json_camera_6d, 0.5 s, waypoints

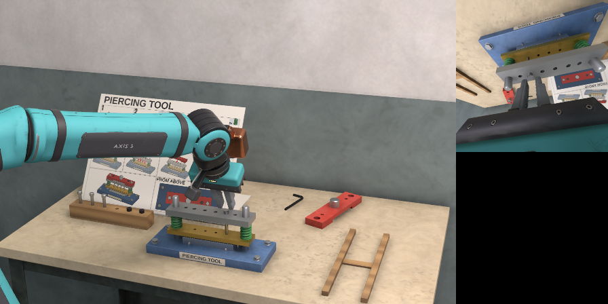R -5 113 1556, 18 66 73, -94 -11 33, 15. Camera 776, -1 -94 -35
{"arm": {"position": [-0.005, 0.113, 1.556], "rotation": [-0.300, 0.747, -0.594, -0.936, -0.110, 0.334], "gripper": 0.015}}

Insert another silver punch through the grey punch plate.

{"arm": {"position": [-0.096, 0.065, 1.598], "rotation": [-0.272, 0.748, -0.606, -0.947, -0.097, 0.305], "gripper": 0.024}}
